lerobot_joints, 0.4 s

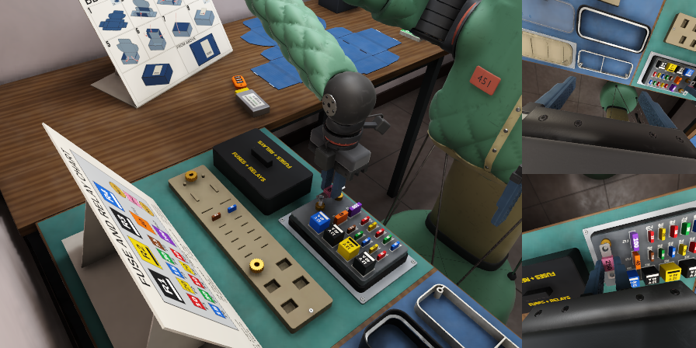R joints 115 37 -113 126 -78 73 -96, 588 -71 80, 0 0 -100, 2 100 0, 18. L joints 116 60 -92 120 -69 101 -119, 615 283 279, 0 0 -100, 0 -100 0, 110. Torso joints 464. Camera 1098 324 686, -47 -57 -68, -79 61 3
{"right_j1.pos": 115.3, "right_j2.pos": 37.4, "right_j3.pos": -112.9, "right_j4.pos": 126.1, "right_j5.pos": -77.7, "right_j6.pos": 73.0, "right_j7.pos": -95.8, "right_grip.pos": 16, "left_j1.pos": 116.0, "left_j2.pos": 60.1, "left_j3.pos": -92.1, "left_j4.pos": 119.7, "left_j5.pos": -68.7, "left_j6.pos": 101.0, "left_j7.pos": -118.5, "left_grip.pos": 100, "t1.pos": 463.9}

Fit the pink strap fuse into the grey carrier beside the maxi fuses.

{"right_j1.pos": 114.7, "right_j2.pos": 37.3, "right_j3.pos": -113.2, "right_j4.pos": 126.0, "right_j5.pos": -78.4, "right_j6.pos": 72.7, "right_j7.pos": -95.6, "right_grip.pos": 10, "left_j1.pos": 116.0, "left_j2.pos": 60.1, "left_j3.pos": -92.1, "left_j4.pos": 119.7, "left_j5.pos": -68.7, "left_j6.pos": 101.0, "left_j7.pos": -118.5, "left_grip.pos": 100, "t1.pos": 463.9}
